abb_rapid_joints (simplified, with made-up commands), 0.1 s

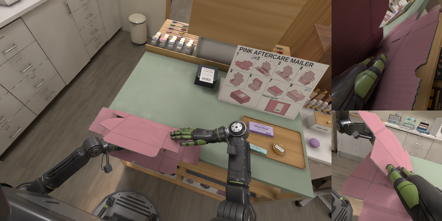R joints 37 35 -24 70 96 -103 -61, 428 -228 888, -39 23 -89, 11 97 20, 30, tips 56 104 75, 28 143 97, 4 153 102, -17 145 98, -40 123 85. L joints -4 15 -27 115 27 -48 -19, 390 21 804, 25 -23 -94, -66 67 -34, 30, tips 55 -104 74, 27 -143 97, 4 -154 101, -18 -144 98, -40 -123 85. Torso joints 455. Base. Camera 146 -167 1580, 54 13 -83, 32 -95 5
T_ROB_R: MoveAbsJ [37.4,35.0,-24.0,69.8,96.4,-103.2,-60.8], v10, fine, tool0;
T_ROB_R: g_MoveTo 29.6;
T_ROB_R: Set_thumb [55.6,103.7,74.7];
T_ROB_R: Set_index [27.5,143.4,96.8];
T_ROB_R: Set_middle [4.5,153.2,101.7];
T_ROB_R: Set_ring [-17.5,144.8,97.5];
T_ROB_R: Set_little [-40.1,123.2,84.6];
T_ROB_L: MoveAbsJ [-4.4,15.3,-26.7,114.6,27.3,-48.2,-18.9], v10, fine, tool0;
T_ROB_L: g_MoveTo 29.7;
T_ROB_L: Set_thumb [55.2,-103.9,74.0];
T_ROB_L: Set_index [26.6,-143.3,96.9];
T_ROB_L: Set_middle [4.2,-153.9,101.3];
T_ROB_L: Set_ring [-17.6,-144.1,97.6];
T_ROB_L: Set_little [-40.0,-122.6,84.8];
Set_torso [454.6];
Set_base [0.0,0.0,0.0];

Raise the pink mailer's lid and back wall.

T_ROB_R: MoveAbsJ [39.4,34.0,-24.0,67.6,95.6,-102.7,-63.0], v100, fine, tool0;
T_ROB_R: g_MoveTo 28.2;
T_ROB_R: Set_thumb [55.7,104.1,75.0];
T_ROB_R: Set_index [26.6,141.2,98.9];
T_ROB_R: Set_middle [5.1,152.1,103.0];
T_ROB_R: Set_ring [-17.7,145.1,97.0];
T_ROB_R: Set_little [-40.2,123.4,84.2];
T_ROB_L: MoveAbsJ [-3.4,14.7,-27.1,113.1,25.9,-52.4,-17.9], v150, fine, tool0;
T_ROB_L: g_MoveTo 14.6;
T_ROB_L: Set_index [25.8,-136.4,104.1];
T_ROB_L: Set_middle [4.4,-139.7,114.7];
T_ROB_L: Set_ring [-16.6,-138.4,103.2];
T_ROB_L: Set_little [-40.2,-123.1,84.1];
